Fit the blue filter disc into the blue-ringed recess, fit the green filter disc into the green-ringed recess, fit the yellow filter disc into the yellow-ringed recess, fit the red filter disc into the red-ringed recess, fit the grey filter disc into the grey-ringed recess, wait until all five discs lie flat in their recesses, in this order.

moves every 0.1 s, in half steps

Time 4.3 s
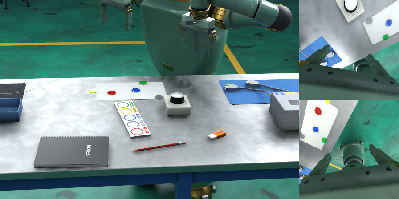C527 R471659711500600499422501562110e427612769 L545665665500600500422500562110e614632667

R501498502 L501498502500500500493
L489500502498502501500
L473500502498504504480
L449502504495508507500
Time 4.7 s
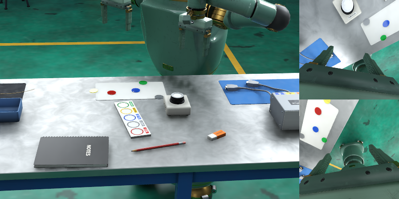C527 R471659711500600499422501562110e428612769 L541665665498600498423500564088e612631666

L424502505492514509482
L406506506491516512500
R498500501 L396510505490518515482
L393520507488520516500
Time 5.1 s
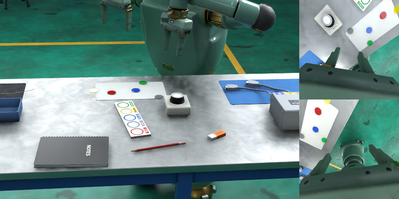C527 R471659711500600499422501562110e428612769 L524667665491599493430499571052e598630661

L393528507488520516486
L397538507488518516500
L404550505488518516500
L417566504488520519500
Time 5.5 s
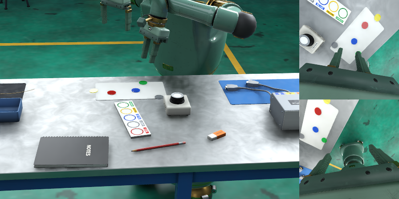C527 R470659711500600499422501562110e427612769 L500677666479597487442498582038e582635657

L430582504488520519500
L451584503488518516500
L470580504489516513500
L485566502493512511500
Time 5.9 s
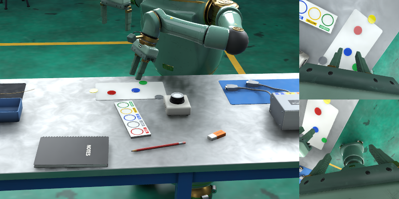C527 R470659711500600499422501562110e427612769 L491692666468593483452499588038e577649655

L493548500496508509500
L498532501497506506500
L501518502498504504500
L503508501498502501500
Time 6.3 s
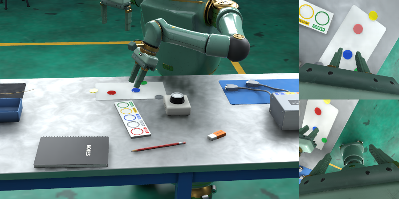C527 R471659711500600499422501562110e427612769 L490700667463591483456499590038e579656655

L502502499
L500500500
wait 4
L501498502
hold
hold
hold
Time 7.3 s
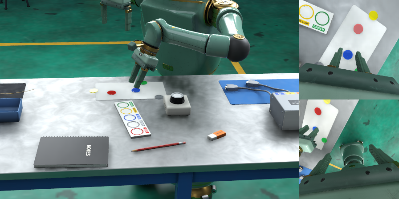C527 R471659711500600499422501562110e427612769 L490700666463591482456500590038e579656655

L504506502
L505514504
L505518504
L501516502
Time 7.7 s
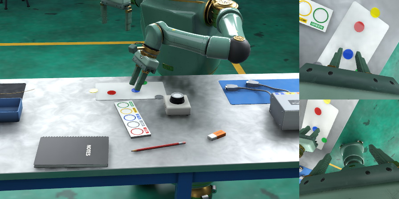C527 R471659711500600499422501562110e427612769 L491703667464591482456500590038e579658655

L501514502
L501512502
L501508502
hold
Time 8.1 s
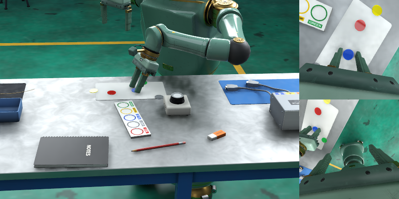C527 R471659711500600499422501562110e427612769 L491705667463591482456500590038e579659656

L500502500
L500502500500500500497
hold
L501502502500500500497
hold
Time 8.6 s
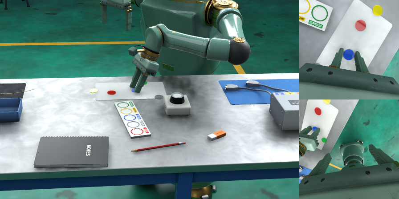C527 R471659711500600499422501562110e427612769 L491705667464591482456500590033e579659656

L499502503501500502497
hold
L500502500500500500497
hold
hold
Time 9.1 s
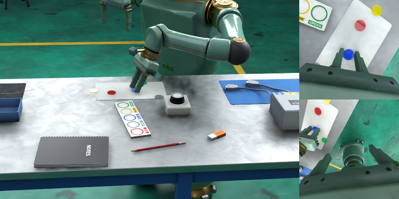C527 R471659711500600499422501562110e427612769 L491705667463591482456500590031e579659656

hold
L500492500
L500482496
L499466482
L499458466
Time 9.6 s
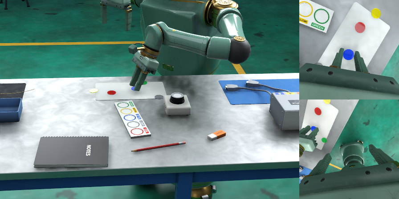C527 R470659711500600499422501562110e427612769 L491703666463591482456500590031e580657655

L497456444
L496460421
L494470411
L494480406
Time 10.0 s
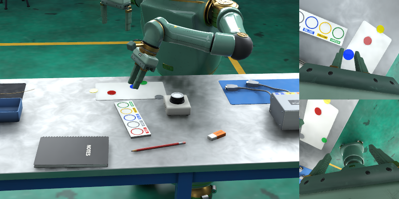C527 R471659711500600499422501562110e427612769 L490694650463591482457500590031e581654655

L495490404
L495496404
L493504405
L494510406
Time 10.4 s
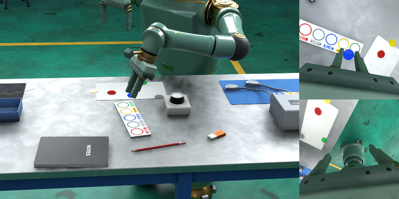C527 R471659711500600499422501562110e427612769 L489693629463591483457500590031e577655655

L497518419
L497524435
L495526456
L498524473
